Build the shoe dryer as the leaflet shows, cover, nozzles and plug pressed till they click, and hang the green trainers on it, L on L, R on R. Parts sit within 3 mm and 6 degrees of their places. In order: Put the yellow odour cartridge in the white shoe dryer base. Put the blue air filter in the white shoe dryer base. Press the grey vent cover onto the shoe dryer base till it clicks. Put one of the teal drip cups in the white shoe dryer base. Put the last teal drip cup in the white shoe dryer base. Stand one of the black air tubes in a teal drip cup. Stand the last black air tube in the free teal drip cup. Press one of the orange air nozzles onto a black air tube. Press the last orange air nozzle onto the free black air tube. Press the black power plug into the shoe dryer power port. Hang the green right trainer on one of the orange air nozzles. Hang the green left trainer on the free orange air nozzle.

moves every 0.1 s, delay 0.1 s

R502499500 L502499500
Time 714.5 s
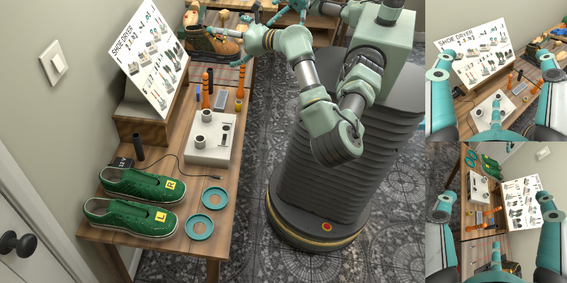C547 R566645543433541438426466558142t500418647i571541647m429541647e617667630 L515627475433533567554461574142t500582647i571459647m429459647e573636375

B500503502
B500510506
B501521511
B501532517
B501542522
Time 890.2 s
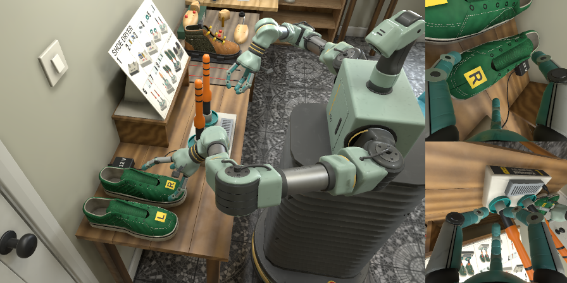C547 R524696504455582466463448423031t500476647i520512646m479512647e601675570 L462717411429570497430429497133t500575646i565463647m436463647e516646350

R508546534484508507500
R506544527486507506500
R504535521489506505500
R503521513493504504500
R502510507
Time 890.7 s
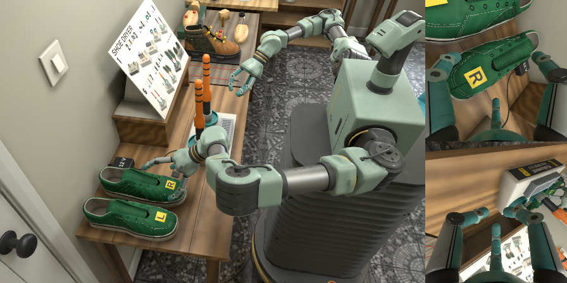C547 R527713520442568455460428443031t500476647i520512646m479512647e626662573 L462717411429570497430429497133t500575646i565463647m436463647e516646350

hold
hold
hold
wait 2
R501498498 L500499498
R501498497
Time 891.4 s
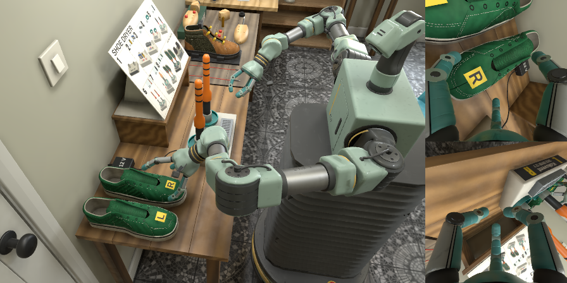C547 R527716522440565454461426446031t500476647i520512646m479512647e627660573 L462717411429570497430429497133t500575646i565463647m436463647e516646350

L500499497
L501499498
hold
hold
L498500498
L493502498500501501500
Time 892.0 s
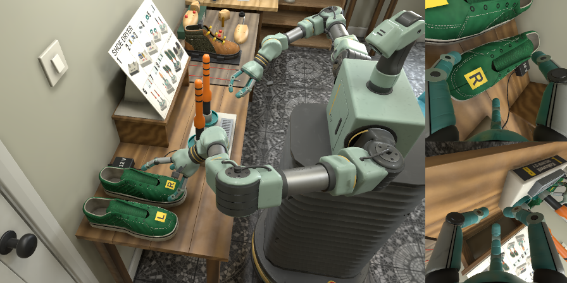C547 R527716522440565454461426446031t500476647i520512646m479512647e627660573 L461717411429570497430429497133t500575646i565463647m436463647e516646349

L486505497
L481507496
L477508496
L475509497
L476509497
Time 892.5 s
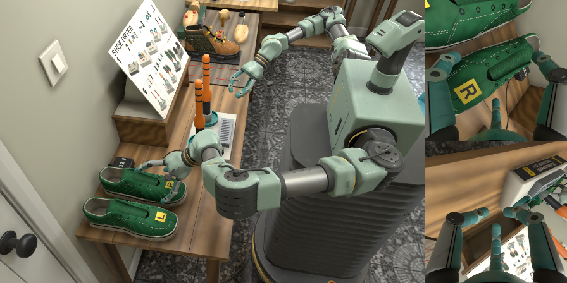C547 R527716522440565454461426446031t500476647i520512646m479512647e627660573 L456719410428570498430428498133t500575646i565463647m436463647e516649350

L477508498
L483506498
L488504498
L492502498
L495501498
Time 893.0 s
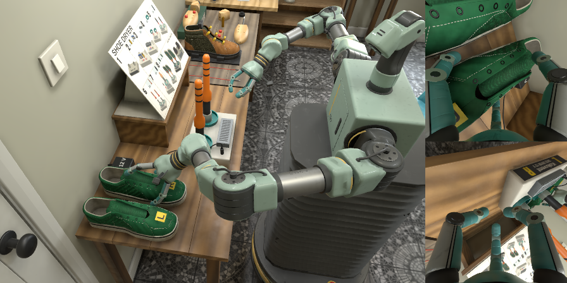C547 R527716522440565454461426446031t500476647i520512646m479512647e627660573 L447723410428570498430428498133t500575646i565463647m436463647e515654351

L497500499e499499504
hold
hold
hold
hold
